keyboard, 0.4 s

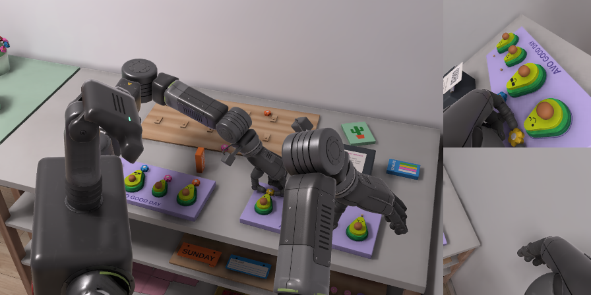R 214 706 644, 0 100 0, 98 0 21, 96, tips 15 -12 123, 21 106 124, 4 106 125, -13 107 122, -28 104 102. L 94 1016 1043, -1 100 0, -94 -1 34, 12, tips 17 -27 107, 18 -65 109, 6 -45 65, -10 -42 58, -22 -41 53. Base. Camera 1034, -2 63 77, 100 3 0

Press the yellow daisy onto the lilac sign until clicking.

L> d2 r10 w3 x1 index 0 -2 -1 middle 0 1 8 ring 0 1 5 little 1 2 3
